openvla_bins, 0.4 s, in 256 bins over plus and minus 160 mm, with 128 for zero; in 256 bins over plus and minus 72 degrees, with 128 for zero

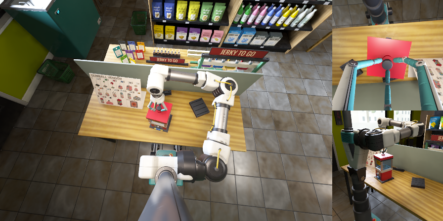R -49 -17 861, 0 36 93, -77 -59 23, 39, tips 0 -26 200, 23 13 199, -22 13 200. Base. Camera 1128, 0 -36 -93

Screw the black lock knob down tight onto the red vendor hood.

128 129 128 128 120 108 56 128 128 128 128 128 128 128 128 128 128 128 128
